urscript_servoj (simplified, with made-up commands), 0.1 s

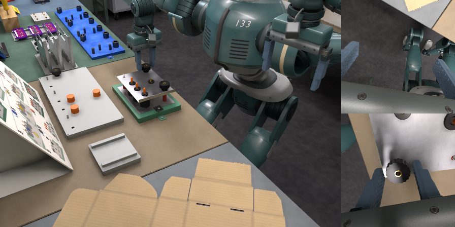R joints 126 63 -110 141 -71 86 -5, 282 -212 92, 0 0 -100, 98 -18 0, 42. L joints 156 66 -115 111 -52 115 -133, 308 319 284, 0 0 -100, 0 -100 0, 110. Torso joints 254. Base. Camera 958 595 657, -57 -57 -60, -71 70 0
right: servoj([2.1925, 1.0935, -1.9209, 2.4554, -1.2321, 1.4940, -0.0886])
right: rq_move(157)
left: servoj([2.7215, 1.1545, -2.0012, 1.9331, -0.9151, 2.0024, -2.3139])
left: rq_move(0)
set_torso([0.254])
set_base([0.000, 0.000, 0.0000])

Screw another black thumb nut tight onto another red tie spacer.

right: rq_move(205)
set_base([0.000, 0.000, -0.0001])
